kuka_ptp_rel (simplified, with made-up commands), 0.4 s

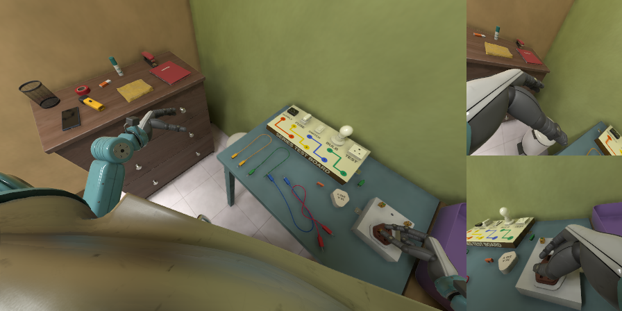R joints -29 21 36 102 87 -46 0, 327 -422 73, 42 68 -60, 84 -54 -2, 6, tips 15 32 124, 16 62 125, 7 45 66. L joints -16 14 26 131 40 -49 64, 429 340 219, 68 -63 -39, -65 -76 9, 96, tips 15 12 123, 21 -106 124, 4 -106 125. Torso joints 387. Base. Camera 109 22 617, 51 17 -84, 32 -95 0

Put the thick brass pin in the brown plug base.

R: PTP_REL {A1 9.31, A2 5.46, A3 -4.68, A4 -5.89, A5 -4.54, A6 0.79, A7 5.39}
R: GRIP(12.1)
R: SET_thumb({thumb_x 0.0, thumb_y -3.3, thumb_z 0.0})
R: SET_index({index_x 0.0, index_y 3.6, index_z 0.1})
R: SET_middle({middle_x 0.0, middle_y -1.0, middle_z 3.1})
